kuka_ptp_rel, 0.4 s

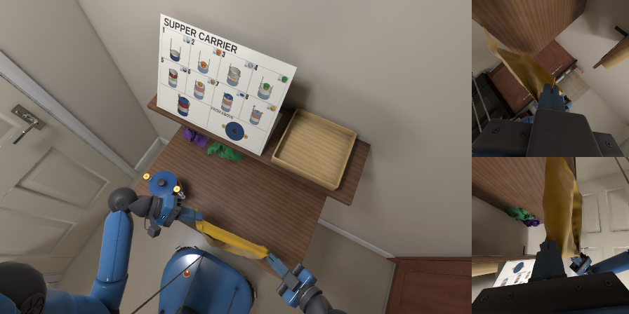R joints 31 -16 137 63 -114 -80, 342 -162 296, 31 77 -56, -95 26 -17, 2. L joints 18 -21 137 63 -101 55, 343 96 297, 29 -82 -49, 62 -23 75, 2. Torso joints 786. Base. Camera 293 -51 1037, 36 17 -92, 47 -88 2

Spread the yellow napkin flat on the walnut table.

R: PTP_REL {A1 -0.91, A2 -0.79, A3 -0.47, A4 -2.83, A5 2.89, A6 -3.00}
R: GRIP(4.6)
L: PTP_REL {A1 -2.15, A2 -0.48, A3 -0.46, A4 -3.29, A5 3.35, A6 -0.65}
L: GRIP(0.1)
